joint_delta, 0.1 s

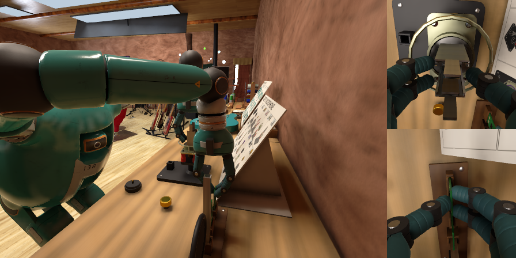R joints 130 60 -92 80 105 -84 48, 615 -177 81, 6 0 -100, 100 -3 6, 0, tips 0 -8 145, 12 7 146, -12 7 147. L joints 137 44 -82 86 -70 92 71, 514 5 142, 0 0 -100, 100 -2 0, 33, tips 0 24 145, 12 -26 146, -12 -26 146. Torso joints 337. Base. Camera 657 -566 328, -22 94 -26, 97 23 -1

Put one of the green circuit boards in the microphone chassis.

R500500500499500500500500t500507497i500494498m500494497 L502492499489498501498498t500500500i500502500m500502500 B500500500
